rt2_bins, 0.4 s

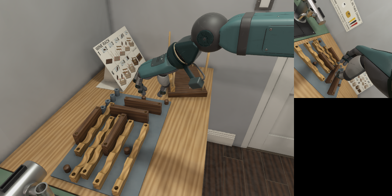R 150 694 1087, 26 14 -96, -19 98 10, 33, tips 15 23 125, 21 71 125, 4 71 126. Base. Camera -266 519 1403, 73 34 -60, 40 -92 -3

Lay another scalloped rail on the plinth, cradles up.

0 128 128 128 128 128 128 168 128 128 128 128 128 128 128 128 128 70 129 123
